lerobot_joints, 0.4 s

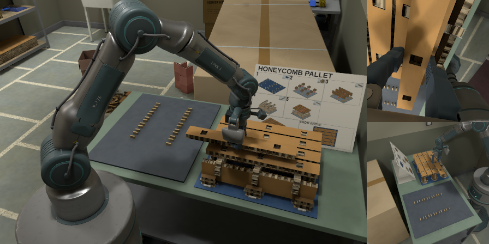R joints 56 31 102 2 46 -139, 344 -453 165, 3 0 -100, -99 15 -3, 52. Torso joints 186. Base. Camera -500 -481 872, 79 20 -58, 22 -98 -5
{"j1.pos": 56.0, "j2.pos": 30.9, "j3.pos": 101.9, "j4.pos": 2.2, "j5.pos": 46.2, "j6.pos": -139.1, "grip.pos": 57, "t1.pos": 186.2, "forward.pos": 0.0, "left.pos": 0.0, "turn_left.pos": 0.0}

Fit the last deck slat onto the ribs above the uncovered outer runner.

{"j1.pos": 65.3, "j2.pos": 32.5, "j3.pos": 99.7, "j4.pos": 2.0, "j5.pos": 46.7, "j6.pos": -147.7, "grip.pos": 51, "t1.pos": 186.1, "forward.pos": 0.0, "left.pos": 0.0, "turn_left.pos": 0.0}
